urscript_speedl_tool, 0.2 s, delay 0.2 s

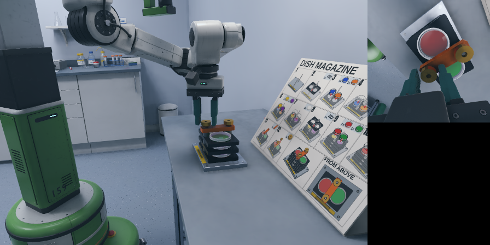R 54 219 672, 0 100 0, 96 0 -27, 35. Base. Camera 333, -1 31 95, 100 4 0

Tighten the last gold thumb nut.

speedl(in_tool([0.000, -0.001, -0.003, 0.00, 0.00, 0.02]), a=5)
rq_move(209)
set_base([0.000, 0.000, 0.00])
